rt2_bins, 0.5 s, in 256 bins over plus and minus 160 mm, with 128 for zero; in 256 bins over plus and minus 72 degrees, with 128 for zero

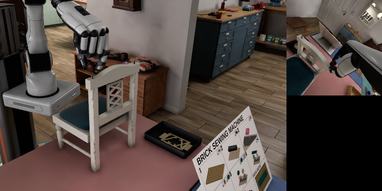R 559 -366 1166, 0 -1 -100, 99 -11 0, 11, tips 21 45 176, 22 90 178, 9 64 89, -14 60 79, -31 59 72. Base. Camera 955 -1099 1460, -26 86 -44, 95 31 5

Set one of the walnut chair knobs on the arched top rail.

0 132 126 127 128 129 128 255 128 128 128 128 128 128 128 128 128 128 128 128 128 128 128 128 128 128
